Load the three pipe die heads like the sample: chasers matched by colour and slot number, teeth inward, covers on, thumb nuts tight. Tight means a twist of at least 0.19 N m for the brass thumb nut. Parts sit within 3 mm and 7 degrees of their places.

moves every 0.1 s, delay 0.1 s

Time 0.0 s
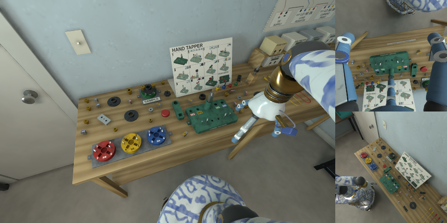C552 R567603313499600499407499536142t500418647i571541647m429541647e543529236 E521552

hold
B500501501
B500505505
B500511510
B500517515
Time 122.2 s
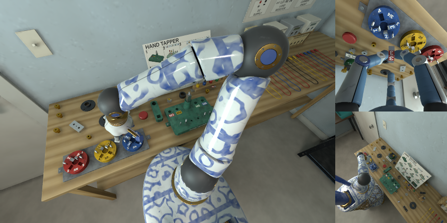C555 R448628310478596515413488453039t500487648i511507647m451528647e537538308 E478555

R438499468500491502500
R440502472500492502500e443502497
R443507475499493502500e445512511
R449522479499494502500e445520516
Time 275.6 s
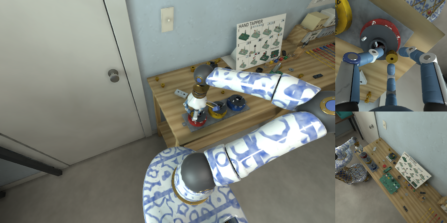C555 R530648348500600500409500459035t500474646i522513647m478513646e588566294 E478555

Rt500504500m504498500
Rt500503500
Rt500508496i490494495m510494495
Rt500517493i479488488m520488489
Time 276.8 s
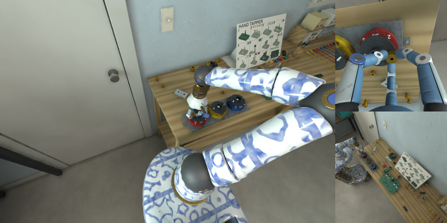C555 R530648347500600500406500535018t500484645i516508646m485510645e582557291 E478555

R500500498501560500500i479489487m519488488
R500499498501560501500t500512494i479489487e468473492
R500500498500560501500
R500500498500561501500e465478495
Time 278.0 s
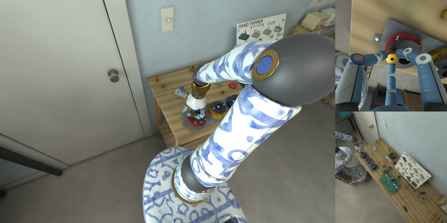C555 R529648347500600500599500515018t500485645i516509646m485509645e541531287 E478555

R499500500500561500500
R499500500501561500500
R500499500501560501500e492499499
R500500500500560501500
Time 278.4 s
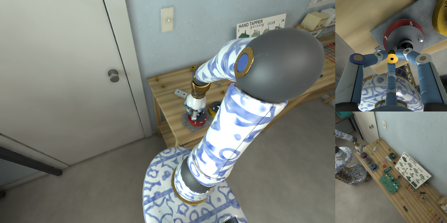C555 R529648348500600500581500441018t500484645i516509646m485509645e534530288 E478555

R500500500500547500500i477490487m518488489
R499500500500523500500
hold
R499500500500501500500
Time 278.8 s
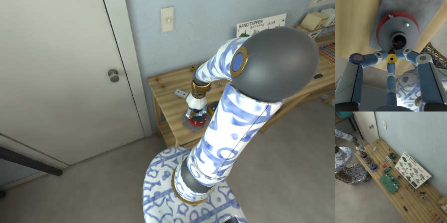C555 R529648348500600500529500404018t500484645i516509646m485509645e533530288 E478555

hold
hold
R499499500500499500500t500506497i488495494m509494495
R499498500500498500500t500501500i499500500m501500500
R499498500500497500500t500499500i501500500m499500500
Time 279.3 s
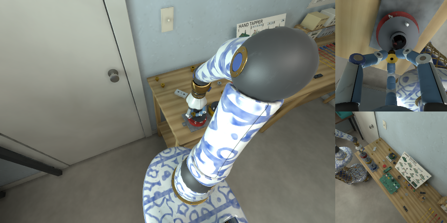C555 R529648348500600500529500404019t500484645i516509646m485509645e533530288 E478555

R499498500500495500500t500498500i501501500m499501500
R499499499500489500500t500498499i501501499m498501499
R500499499500480500500t500497500i501501499m498501500
R500500499500464500500t500497500i502501499m497501500
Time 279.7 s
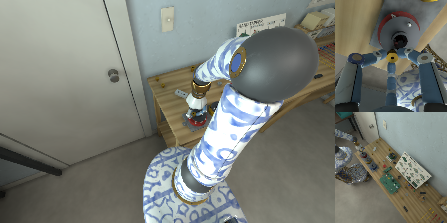C555 R529647348500600500535500406023t500482645i519511647m484510645e532530287 E478555

R499500499500451499500m498501500e508501499
R499500499499445499500t500498500i502501500m498501500
R501500499499444500500t500498501
R500500499499443500500t500498501m498501501
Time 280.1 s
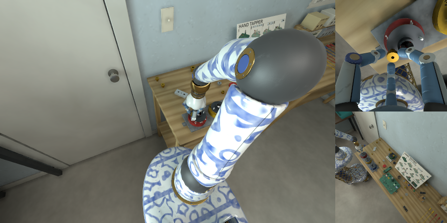C555 R529648347501600500586500449029t500479645i521512646m481511645e535530287 E478555

R500500499500443500500t500497501m498501501e513502498
R501500499500443500500i501501501
R502500499500443500500e522505498
R501500499500443499500m499501501
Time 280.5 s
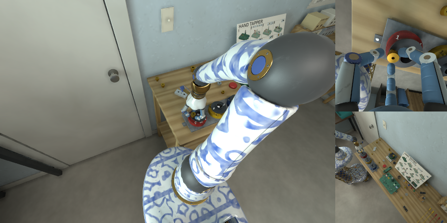C555 R529648347500600500595500531033t500476646i521512646m479512646e540531286 E478555

R501499500499444499500t500499500e531510499
R501499500499444499500
R502500500499444500500e538516501
R501500500500443500500
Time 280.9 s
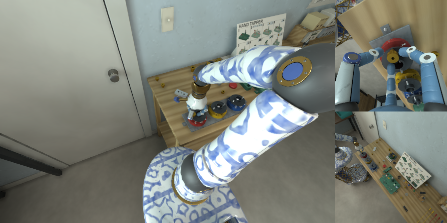C555 R529647347500600500550500587035t500475646i522513647m478513647e552535286 E478555

R501500501500443500500
R501500500499444499500e536523506
R501500501499444499500
R501500501500444499500
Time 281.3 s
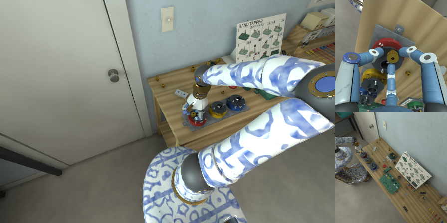C555 R530647347500600500458500591035t500474646i522513647m478513647e568543287 E478555

R500500501500444499500e529526507
R500500501500444499500
R500501502499443499500
R499501501499443499500e521528510
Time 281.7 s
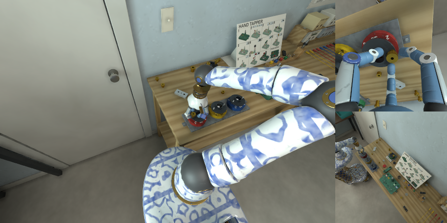C555 R530647347500600500405500530035t500474646i522513647m478513647e581555290 E478555

R499502501500447499500
R500501500500467500500
R499500500500488500500
R499500500
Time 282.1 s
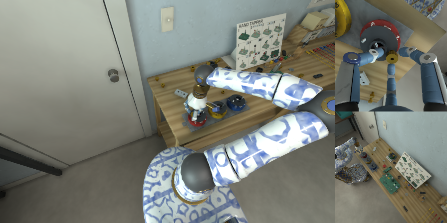C555 R530648348500600500408500461035t500474646i522513647m478513647e588565293 E478555

hold
Rt500502501i497498500m503498500
Rt500504501i495497500m505497500
Rm505497500
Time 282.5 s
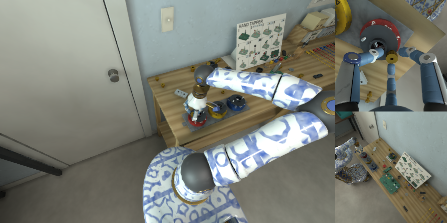C555 R530648348500600500409500459033t500475647i521513647m479513647e588565294 E478555

Rt500506500i496497500m504497500
Rt500508497i491494496m509494496
Rt500516493i481489489m519488489
R500500500500504500500t500501500i499499500m501499500
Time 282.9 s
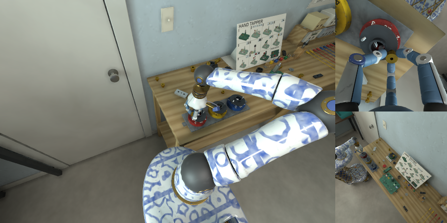C555 R530648348500600500409500460021t500482646i517509647m484509647e588565293 E478555

R501500500500524500500t500499501
R501500499500546500500t500501500i497498499m504498499e486479494
R500500498500557500500t500505498i491496496m509495496
R500500498500560501500m509494495
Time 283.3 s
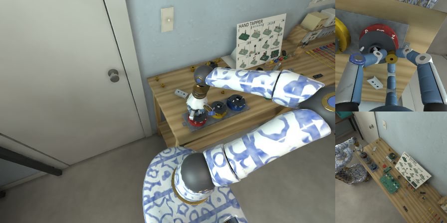C555 R530648347500600500400500503021t500482646i517508647m483511647e585560292 E478555

R500500498500560501500t500503498i494498497m507495496e475472491
R500500498501560501500t500501499i497499498m505496497
R500499498500560501500i498499499m504496498
R500499498500559501500t500502499i495498498m507494497e467475494
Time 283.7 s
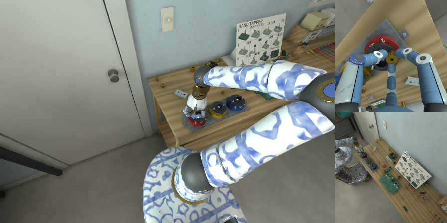C555 R530648347500600500440500580021t500483646i516509646m483511647e573548289 E478555

R500500499500559501500t500505498i491495496m511491494
R499500498500559501500t500508496i486493493m513488492e464479496
R499500498500560500500m511487493
R499500499500560500500t500506497i486494493e464484498
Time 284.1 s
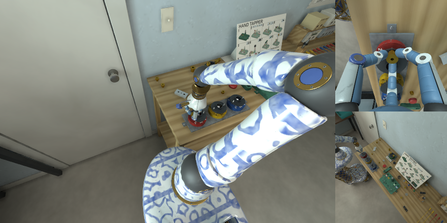C555 R529648347500600500522500598020t500484645i517508646m485512646e559538287 E478555

R499499499500560501500
R499499499501560501500t500507498i485494493m511487493e470490499
R499499499501559500500t500507497m512488492
R499499499500559501500
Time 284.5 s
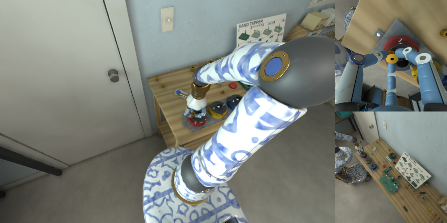C555 R529648347500600500584500554019t500484645i517508646m485511646e544532287 E478555

R499500499500560501500t500507497i486495494m511490494
R499499499500560501500t500505498i487496495m509490495e487498501
R499499499500560500500i488497495m508491495
R499500500500559500500t500504498i489497495m507491495
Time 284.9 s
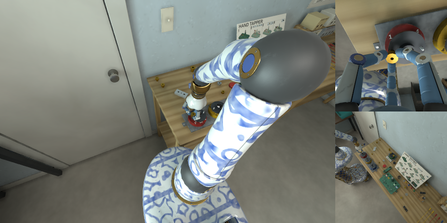C555 R529648347500600500591500459020t500483646i517508647m485510646e536530287 E478555

R499500500501559500500t500504498i490499496m506493496
R499500500501556501500t500503499i492499497m505494497
R499499500500536501500
Rt500504498i491498496m506494496
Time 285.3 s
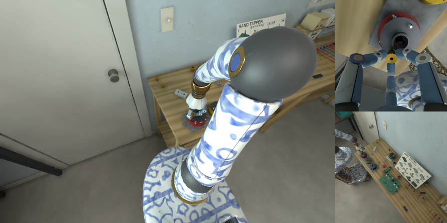C555 R529648348500600501533501406020t500483646i517508646m484509646e532530288 E478555

Rm506494497
Rt500504498
Rt500503499i494498498m504496498
Rt500501500i498499499m501499499
R499499500500498500500t500499500i501500500m499500500
R499498500500497500500t500499500i501501500m499501500
R499498499500495500500t500498500i501501500m498501500
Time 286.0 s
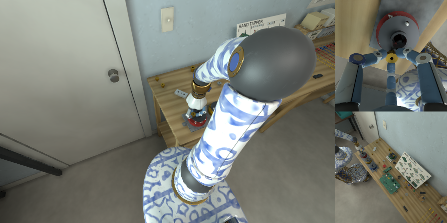C555 R529648348500600500529500404021t500482646i518509647m484510647e532530288 E478555

R499499499500488500500t500497500i501501500m498501500e504501499
R499500500500480500500t500494500i504503499m495503500
R500500500499465500500i504503499
R499500499499451499500i503503500
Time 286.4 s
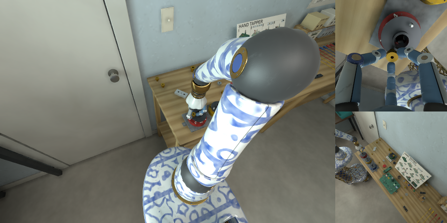C555 R529648348500600500541500409026t500480646i520510647m482511647e533530287 E478555

R500500498500444499500t500498500i501501500
R500500498500443500500e509501498
R500500499499443500500
R501500500499444500500
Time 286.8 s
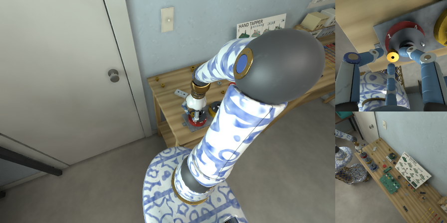C555 R529648347500600500595500468035t500475646i523513647m478513647e535530287 E478555

R500499499500443500500e515503498
R501499499500443500500
R502500499500444499500e524506498
R501500500500444499500
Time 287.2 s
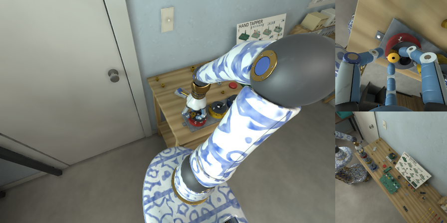C555 R529648347500600500587500550035t500474646i523513646m478513647e541531286 E478555

R501500500499444500500
R501500500499443500500e536514502
R501500500500443499500
R501500500500444499500e538520502
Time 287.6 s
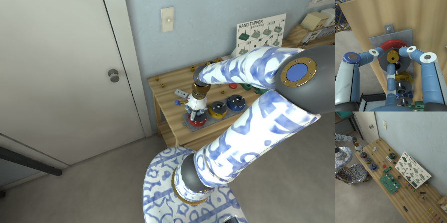C555 R530648347500600500532500595035t500474646i523513646m478513647e554536286 E478555

R501500501499444499500
R502500502499444500500
R500500501499444500500
R500500500500444499500e530526507
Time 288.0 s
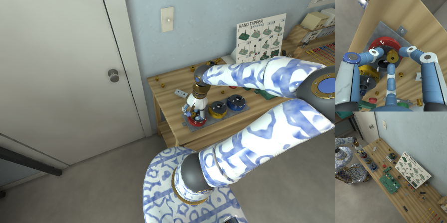C555 R530647347500600500450500587035t500474646i523513646m478513647e570545288 E478555

R500500501500443499500
R500500501500443499500
R499501501500444499500e522528510
R499502501500448499500
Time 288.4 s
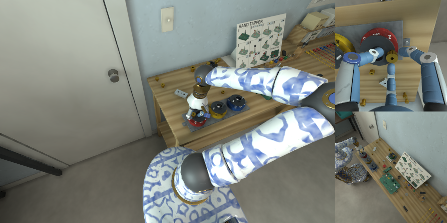C555 R530647347500600500400500510035t500474646i523513646m478513647e582556291 E478555

R500501501500467499500
R500500500500488499500
R499500500500498500500
hold
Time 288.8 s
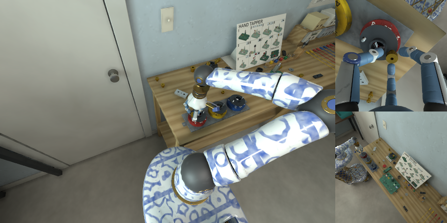C555 R530648348500600500408500461035t500474646i523513646m478513647e587563293 E478555

R500500500
Rt500502500i498499500m503498500
Rt500504500i496498500m505497500
hold
Rt500504500i496498500
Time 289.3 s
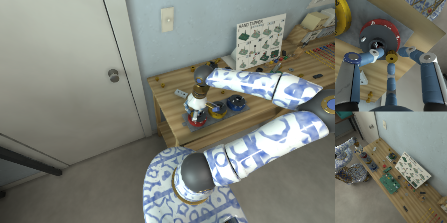C555 R530648348500600500408500461033t500475646i522512646m479512647e587563293 E478555

Rt500500501i499500500m502499499
Rt500507497i490494495m511493494
Rt500516492i479488488m522487487
Rt500522488i473484482m528483481
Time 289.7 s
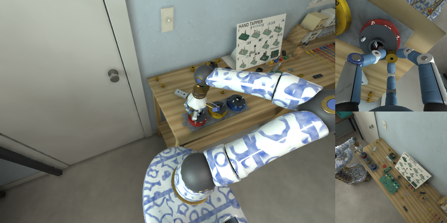C555 R530648348500600500408500461021t500482645i516509645m484509646e587563293 E478555

Rt500517491i476486484m526485483
hold
R501499500500504500500t500516492i477488486m524486484
R501499499500524500500t500515492i478488486m524487484
R501499499500546500500m523487485e485479493
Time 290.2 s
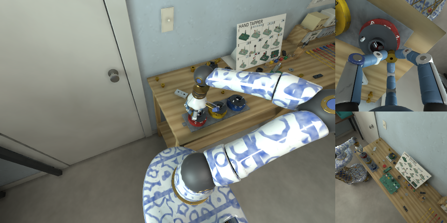C555 R530648347500600500407500463018t500483644i515508645m485508645e587563293 E478555

R501499498500557500500t500514493i479489487m522487486
R501499498500560501500
R501499498500560501500
R501499497500560501500t500513493i480490488e471473492
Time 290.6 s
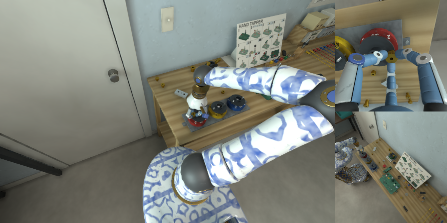C555 R530648347500600500407500536018t500484644i515508645m485509646e578552290 E478555

R500500497500560501500t500512494m521487487
R500500497500560501500i481490489
R500499497500561500500t500511495e463477495
R499499497500561500500
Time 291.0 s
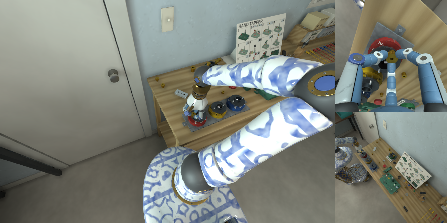C555 R530648347500600500468500595018t500484644i515509645m485509646e565541288 E478555

R499500498500560501500t500510495i481490489m520488487
R499500498500560501500t500509496i482491490m519488489e465486498
R499499498500560501500t500508496i483491491m518488489
R498499499500560500500i483492491m517488490e470491500
